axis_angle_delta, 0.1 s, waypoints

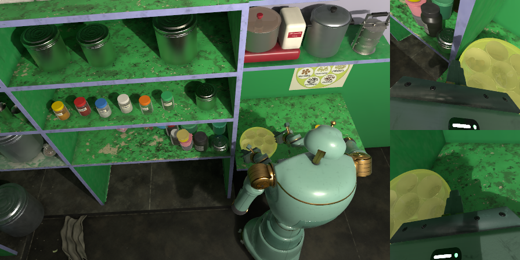R 482 2 149, 73 32 -60, 40 -92 0, 0. L 372 231 150, 71 36 -60, 44 -90 -2, 0. Base. Camera -581 540 1800, 58 -1 -82, -10 -99 -6

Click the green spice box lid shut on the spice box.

right position: -4.2 0.9 -3.9; rotation: 0.76 0.50 0.41 1.5; gripper: 0.0
left position: -3.7 -0.4 -4.0; rotation: -0.49 -0.04 -0.87 1.5
base: 0.0 0.0 0.1
